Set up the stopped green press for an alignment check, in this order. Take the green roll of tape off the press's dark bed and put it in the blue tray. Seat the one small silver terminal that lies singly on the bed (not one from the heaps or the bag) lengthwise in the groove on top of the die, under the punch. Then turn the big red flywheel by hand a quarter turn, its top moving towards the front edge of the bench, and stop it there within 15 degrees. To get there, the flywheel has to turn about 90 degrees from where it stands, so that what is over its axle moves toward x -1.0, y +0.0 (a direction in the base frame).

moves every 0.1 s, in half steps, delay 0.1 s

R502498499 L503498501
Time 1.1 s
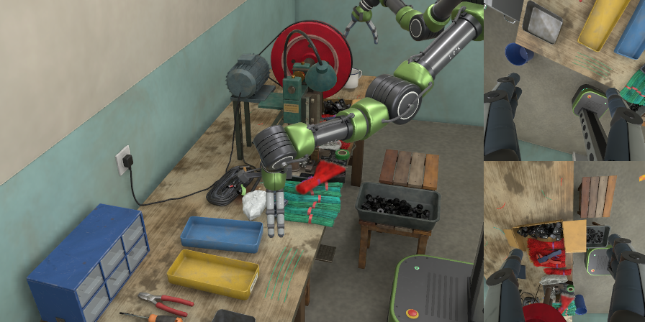C531 R621687820499600502596502472126t500425646i512574647m488574647e667650734 L506688500498600499500501600126t500575645i512426647m488426647e581628528

hold
hold
hold
L504498499
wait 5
R502504499 L503502501
R502512499e498510501 L503510501e498508501
R502524499e498524501 L502524499e498522501
R502538499e498540501 L502538499e498538501
R502550499e498550501 L502550499e497546499
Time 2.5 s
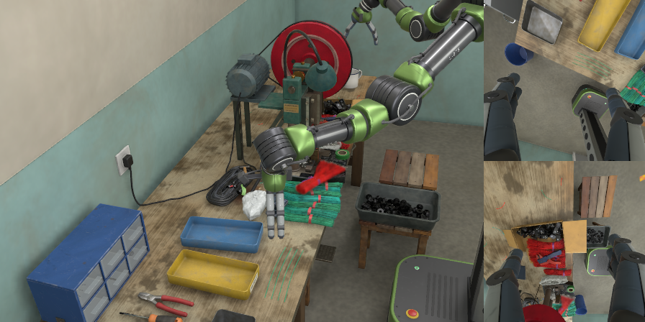C531 R621691820499600502596502472126t500425646i512574647m488574647e667653734 L506691501498600499500501600126t500575645i512426647m488426647e581632528

R502562499e500554500 L502560499e498550501
R502564499e500554500 L502562499e498550501
R504560499e500554500 L502558499e498550501
R504554499e498552501 L503552501e498550501
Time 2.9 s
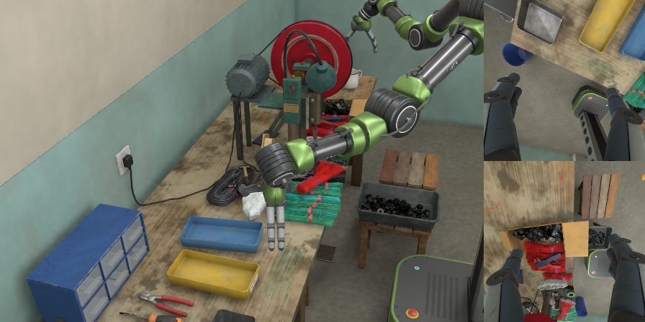C531 R621702820499600502596502472126t500425646i512574647m488574647e667663734 L506702500498600499500501600126t500575645i512426647m488426647e581641528

R504552499e498552501 L504552501e498550501
R502552499e498550501 L504552501e498550501
R503550501e499550503 L504550501e498550501
R502550499e499550503 L502548499e498550501
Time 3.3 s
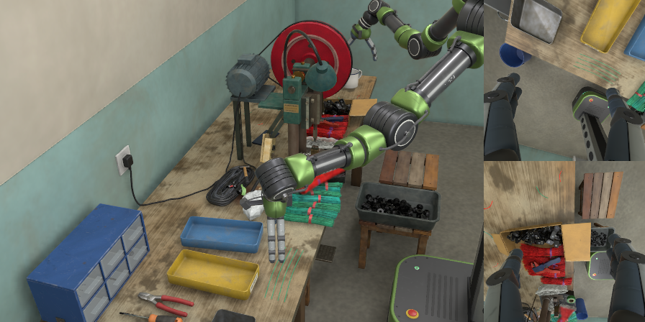C531 R621711820499600502596502472126t500425646i512574647m488574647e667672734 L506711501498600499500501600126t500575645i512426647m488426647e581650528

R502550499e499552503 L502548499e498550501
R502554499e498552501 L502552499e498550501
R502552499e498552501 L503552501e498550501
R502550499e498550501 L503550501e498550501
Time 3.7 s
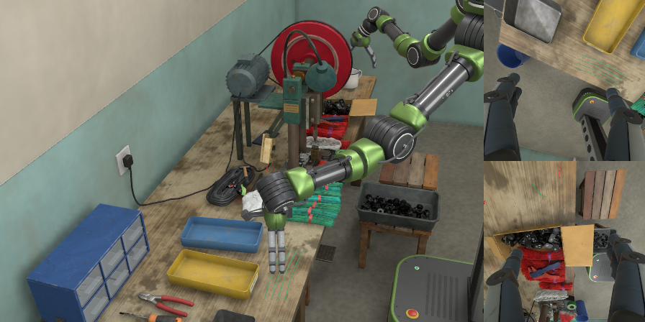C531 R621719820499600502596502472126t500425646i512574647m488574647e667681734 L506719500498600499500501600126t500575645i512426647m488426647e581659528

R502550499e498550501 L503550501e498550501
R502550499e498550501 L502550499e498550501
R502548499e499550503 L502548499e498550501
R502540499e497550503 L502540499e498550501
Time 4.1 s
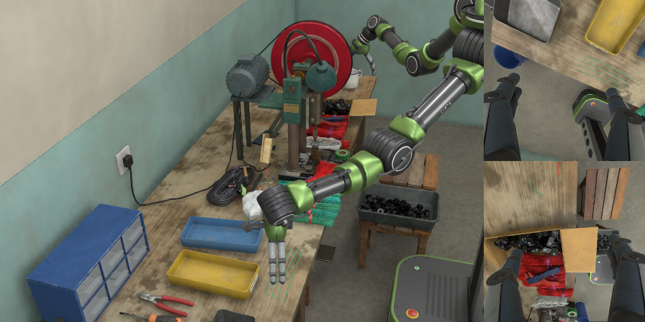C531 R621728820499600502596502472126t500425646i512574647m488574647e667690734 L506728501498600499500501600126t500575645i512426647m488426647e581668528

R503528501e497538503 L502526499e498540501
hold
hold
R502500499 L504500501
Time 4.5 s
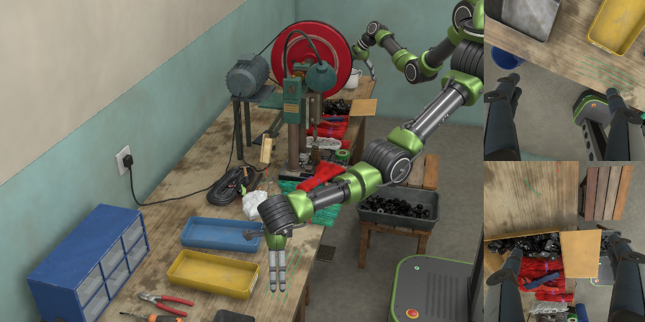C531 R621732820499600502596502472126t500425646i512574647m488574647e667695735 L506733500498600499500501600126t500575645i512426647m488426647e581673528

hold
hold
hold
R501504477503494501500t500505500i500495500m500495500 L499506522501500502500t500495500i500505500m500505500
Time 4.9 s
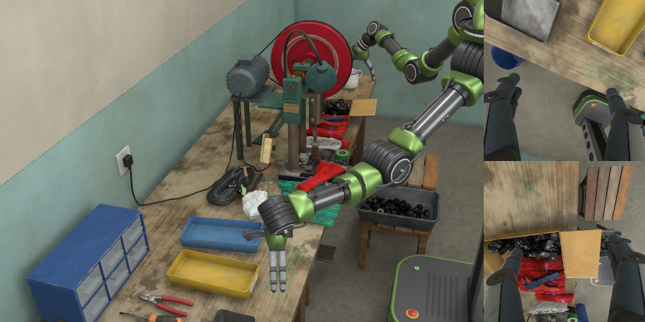C531 R621732820499600502596502472126t500425646i512574647m488574647e667695734 L506733501498600499500501600126t500575645i512426647m488426647e581674528

R501510451508488504500t500512500i500488500m500488500 L498514545499502504500t500488500i500512500m500512500
R498518418512480504500 L498524575500504506500t500488500i500512500m500512500
R497520398515474506500t500511499i500490499m500490499 L502530594501506508500t500489500i500511500m500511500
R498522380515470508500t500511499i500489499m500489499 L508532611501506508500t500489500i500511500m500511500
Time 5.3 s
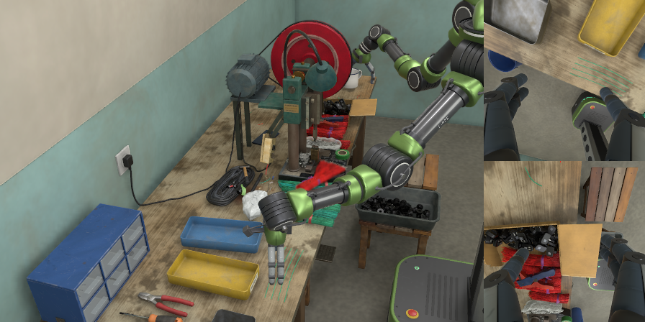C531 R621735809496600508598505481106t500438646i512561647m488561647e669704724 L505736511495600499502501600106t500562646i512439647m488439647e584682535

R499522372515468508500t500511500i500489500m500489500 L513532622501506510500t500497500i500500499m500500499
R500524367513466508500t500501500i500499500m500499500 L522528628503508509500t500492501i500506501m500506501
R499524365513466508500t500510501i500493501m500493501 L528524628503508509500t500498500i500503500m500503500
R501524365513468506500t500504500i500496500m500496500 L536520627503510508500t500497500i500505500m500505500
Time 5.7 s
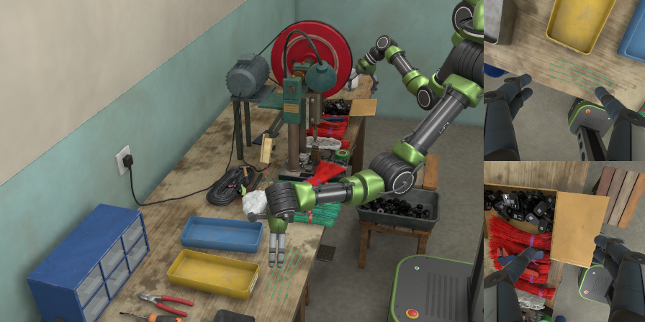C531 R620739787489598516599511502090t500446646i512553647m488553647e676714704 L508741532489599500506500600092t500554646i512445647m488445647e592696547

R501522365513468506500 L542518625502510506500t500498499i500503499m500503499
R501522365512468504500t500502500 L546516624504512505500t500493500i500505500m500505500
R501520365512468504500t500514499i500490500m500490500 L550514623504512505500t500481499i500513500m500513500
R499520365510468505500t500501500i500499500m500499500 L553510621504514505500t500500499i500501500m500501500
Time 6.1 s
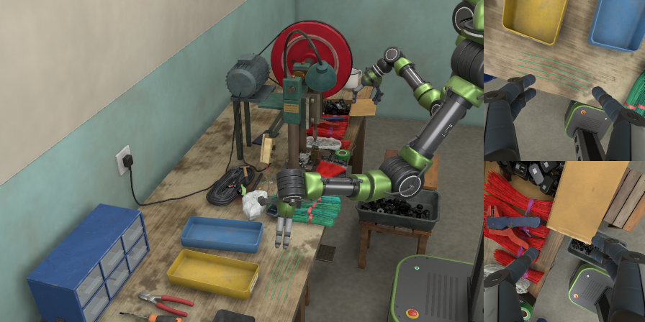C531 R620742764483596521597512521077t500454646i512547647m488547647e683719683 L515744554486599502513500599078t500547646i512452647m488452647e602705557

R500520367510468505500 L558508622504516505500t500505500i500497500m500497500
R501518371508468506500 L559506619503518503500t500510500
R502518375508470506500 L561506619501518504500
R504514387506472506500 L563504618501520504500
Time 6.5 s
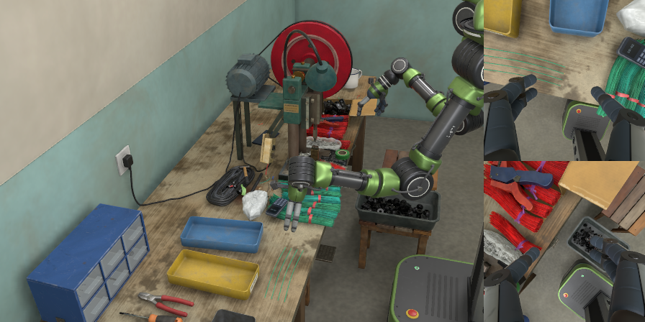C531 R620745742476594523591513540078t500452646i512547647m488547647e693719665 L524746574484599505522499597085t500552646i512450647m488450647e613712566

R507512403506476504500 L565502618501522504500
R507508422504480505500 L567498617501524504500
R507506439503484503500 L568494616501526504500
R504502463 L570490614502526506500
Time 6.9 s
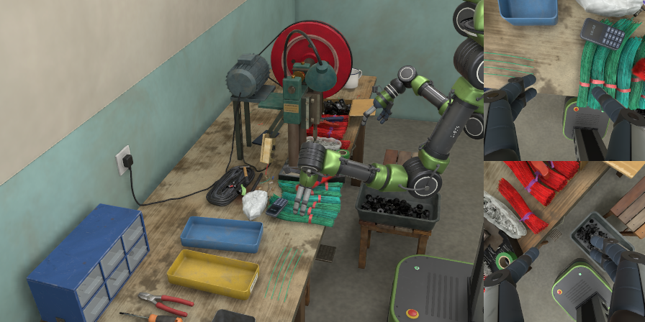C531 R621747726470593523584514552079t500452646i512547647m488547647e702716655 L537745597482598507537500593086t500552646i512449647m488449647e622715572

L570486614503528508500
L569484612503530508500
R502500499 L568482614503532508500
L567482612503534509500
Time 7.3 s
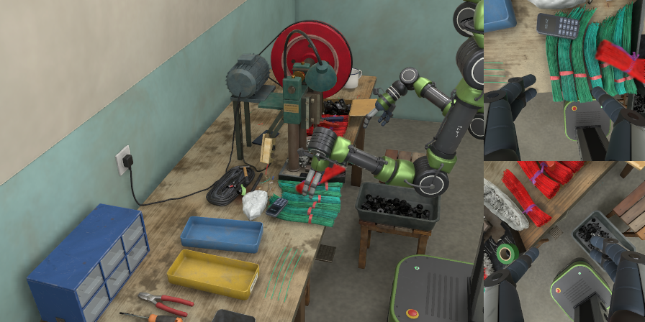C531 R621747725470593523584514553079t500452646i512547647m488547647e703716654 L547743614479597511551501586086t500552646i512449647m488449647e629717575

L567482612505534509500
L567482612505534509500
L564484616507534508500
L560492617506532506500
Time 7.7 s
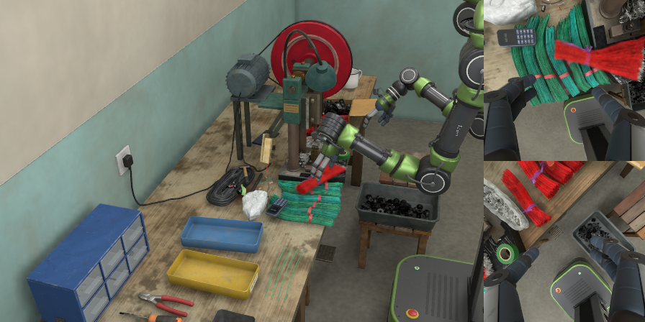C531 R621747725470593523584514553079t500452646i512547647m488547647e703716654 L558740634476596517567503574086t500552646i512449647m488449647e633718579

L558498618508532504500
L556506618507532502500
L555510619507532502500
L555518619504530501500
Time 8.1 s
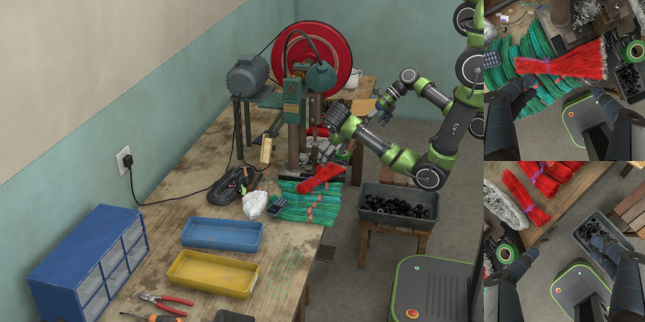C531 R621747725470593523584514553079t500452646i512547647m488547647e703716654 L568741658479594526581502559086t500552646i512449647m488449647e632717584

L556522616504528501500
L558528616504526499500
L560530611504526499500
L560532604504524499500
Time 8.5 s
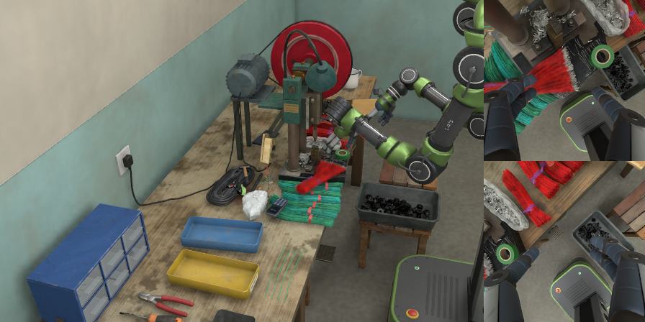C531 R621747725470593523584514553079t500452646i512547647m488547647e703716654 L577746675483594530588501547086t500552646i512449647m488449647e630715591

L560530596502522499500
L557528582501518497500
L550524568501516497500
L542520551501514497500
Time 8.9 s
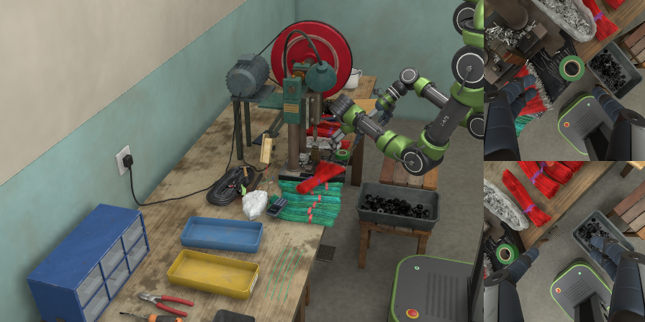C531 R621747725470593523584514553079t500452646i512547647m488547647e703716654 L587751692488594532594500535086t500552646i512449647m488449647e629713599

L534514537502510499500
L522508522500506500500
hold
hold
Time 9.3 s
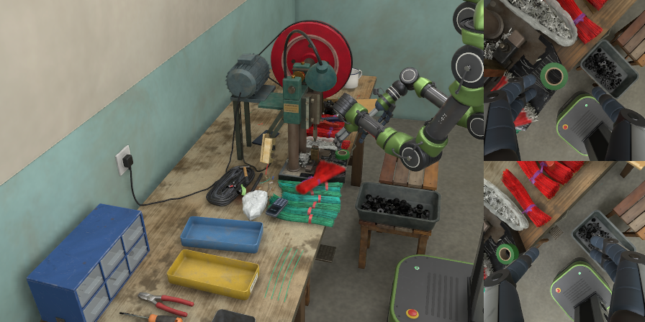C531 R621747725470593523584514553079t500452646i512547647m488547647e703716654 L591753696489594532595500532086t500552646i512449647m488449647e629712602

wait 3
R501498497 L501498497
hold
hold
R503498497t500508500i500492500m500492500 L487510500504500501500
Rt500502500i500498500m500498500 L474522504507500502500
R501498497t500508500i500494500m500494500 L465534508508502504500
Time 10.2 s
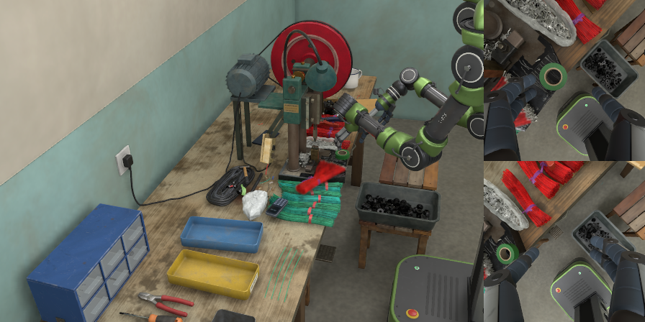C531 R621747725470593523584514553072t500455646i512544647m488544647e703716654 L590754696489594533595500532086t500552646i512449647m488449647e628711602

Ri500495500m500495500 L465540508508502504500t500496500i500504500m500504500
L475542506t500495500
Rt500503500i500495500m500495500 L486540503t500499500i500500499m500500499
Rt500507499i500495499m500495499 L496534501t500495500i500504500m500504500
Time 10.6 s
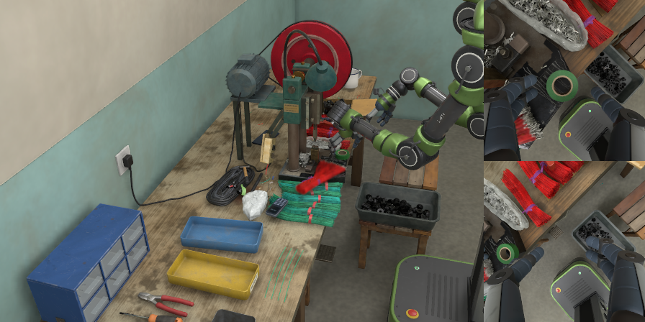C531 R621747725470593523584514553061t500461646i512539647m488539647e703716654 L584762698488592537595500531079t500549646i512452647m488452647e626711603

Rt500501500i500498500m500498500 L501528497t500499500i500502500m500502500
L501516497t500495500i500504500m500504500
Lt500501500i500501500m500501500
Rt500499500 Lt500501500
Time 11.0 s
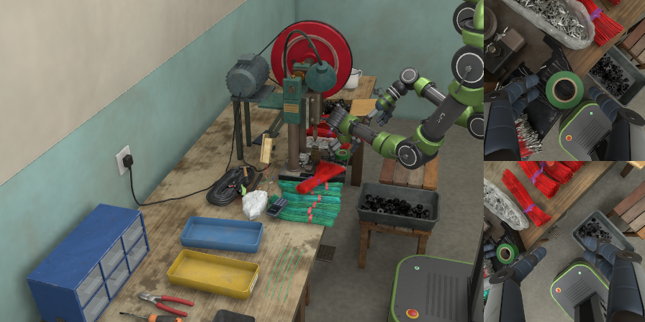C531 R621747725470593523584514553058t500462646i512537647m488537647e703716654 L584765698487592537595501531075t500546646i512455646m488454646e626710603

Lt500496500i500504500m500505500
Lt500488500i500512500m500512500
Li500512500
Lt500499500i500502500m500503501
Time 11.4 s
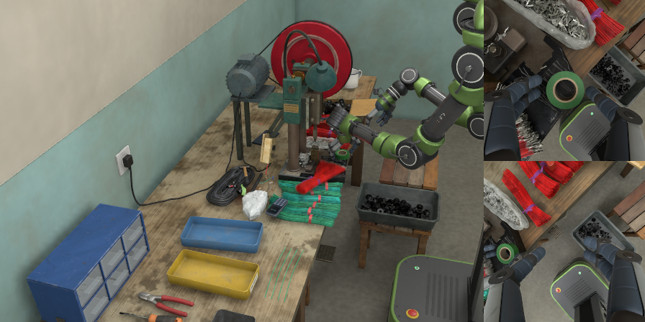C531 R621747725470593523584514553058t500462646i512537647m488537647e703716654 L584765698487592537595501531057t500537646i512464647m488460646e626710603

Lt500493499i500505500m500508500
Lt500487497i500510498m500513499
Lt500482496i500514498m500516498
Lt500489497i500511498m500511498
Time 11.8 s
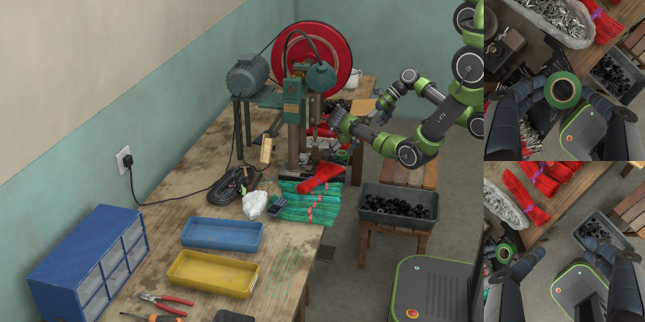C531 R621747725470593523584514553058t500462646i512537647m488537647e703716654 L584765698487592537595501531049t500532645i512466646m488465646e626710603

Lt500492499i500509499m500509499
Lt500494500i500507500m500507500
Lt500496500i500506500m500506500
Li500505499m500505500
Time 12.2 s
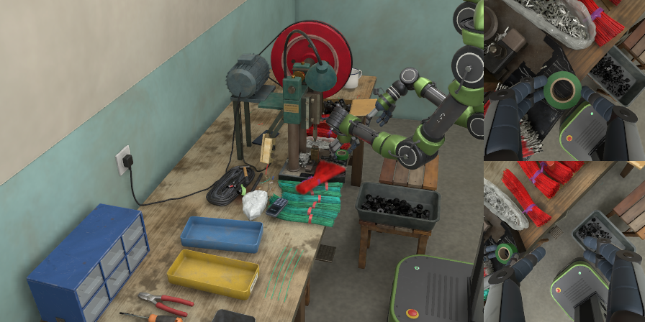C531 R621747725470593523584514553058t500462646i512537647m488537647e703716654 L584765698487592537595501531050t500533645i512466647m488465646e626710603

Lt500497499i500504499m500504500
Lm500503500
Rt500504500i500496500m500496500 L503500497i500505499m500504500
Rt500512500i500488500m500488500 L503480497501496497500t500491499i500509499m500508500
Rt500512500i500488500m500488500 L505456496501490497500t500485497i500513498m500512499
Rt500512500i500488500m500488500 L505422496502482499500t500483496i500514497m500513498
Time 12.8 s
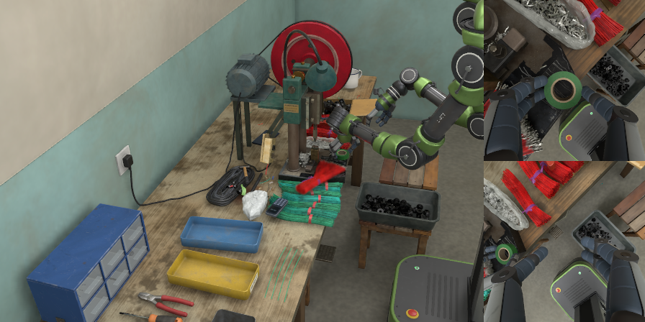C531 R621747725470593523584514553038t500472646i512527647m488527647e703716654 L584761698487592537594500534049t500532645i512467646m488466647e626711602

Rt500513500i500488500m500488500 L503402491500476500500i500514497
Rt500512500i500488500m500488500 L494400468500468500500t500485496
Rt500511500i500488500m500488500 L483412444500460500500t500486497i500513498m500512498
Rt500505499i500496499m500496499 L472436417500456500500
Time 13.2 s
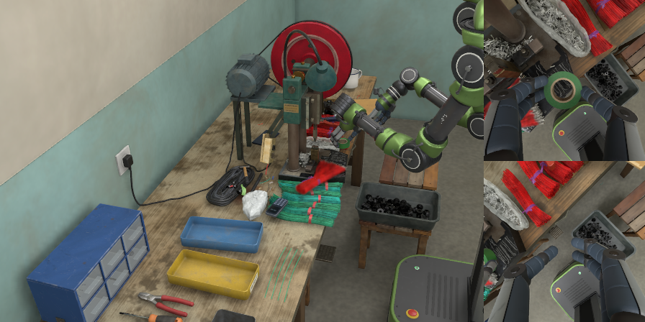C531 R621747725470593523584514553014t500485646i512515647m488515647e703716654 L583747694481592534587500549048t500532645i512467646m488466647e629713598

Rt500503500i500497500m500497500 L462460399500454500500t500487497i500512498m500511498
Rt500504499i500496499m500496499 L454478389500452500500
Rt500509496i500492497m500492497 L449488386500452500500
Rt500502499i500498499m500498499 L442492389500452500500
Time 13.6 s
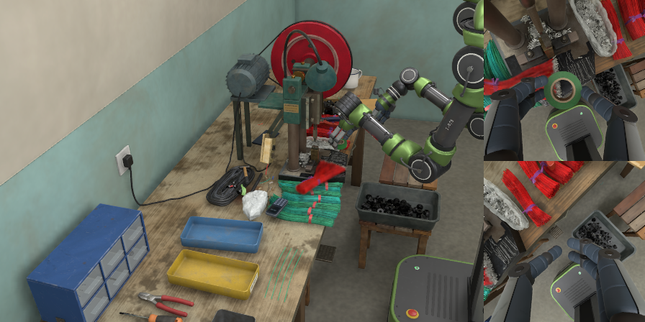C531 R621747725470593523584514553000t500492643i512509645m488509645e703716654 L574741673472592527568499573049t500532645i512467647m488466647e634717588

Rt500498501i500500501m500500501 L433494394500454500500
L423496397498454501500t500488498
L416498400499452503500
L410500401499452503500
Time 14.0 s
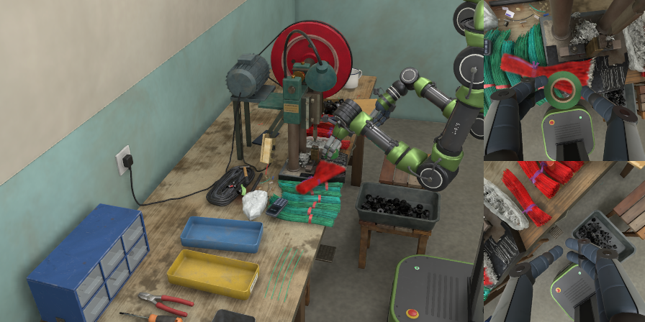C531 R621747725470593523584514553004t500489645i512510647m488510647e703716654 L563740658466592519549500587049t500532645i512467647m488466647e637718581

L406500403501452502500i500511498m500510498
L403500406500454500500
L402502408498454501500
L401502411498454501500
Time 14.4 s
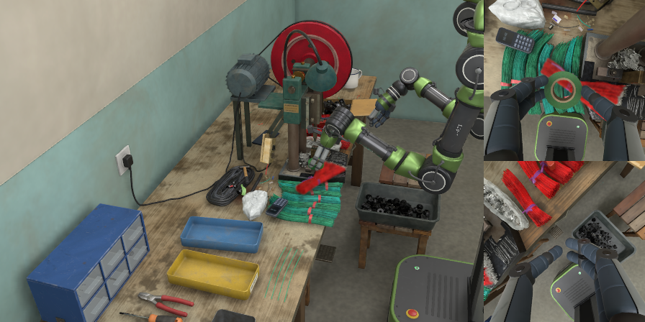C531 R621747724470593523584514553005t500489645i512510647m488510647e703716654 L546741641463592509523499597049t500533645i512467647m488466647e634718579

L399502412498454501500
L397502412501454502500
R501500497 L396502415499456503500
R490504491497500499500 L394504415499456503500
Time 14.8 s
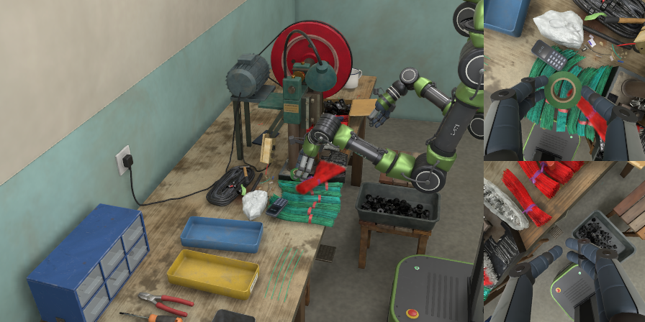C531 R621747724470593523584514553005t500489645i512510647m488510647e703716654 L528742626461592499496500600049t500533645i512467647m488466647e627716579

R478508480496498495500 L394504417498456501500
R465512470496496493500 L392504418500456500500
R456516462495496491500 L394504417500456500500
R445520455494496489500 L394502415501456502500
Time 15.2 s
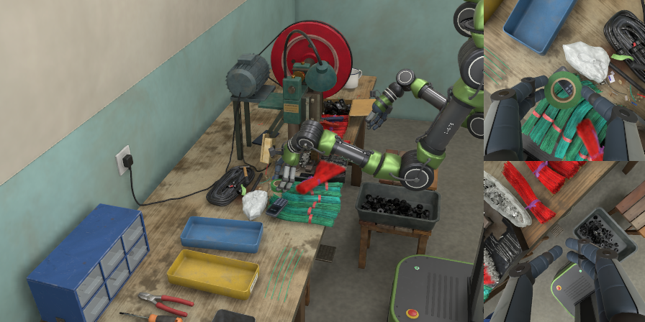C531 R616749720473594520583512554005t500489645i512510647m488510647e704717657 L510743611464592489470500595049t500533645i512467647m488466647e616713580

R437524450494496487500 L394502415499456503500
R430528443493494485500 L392502418499456503500
R425530441490494484500 L393506420498456501500
R421530442490494484500 L396518421498458501500
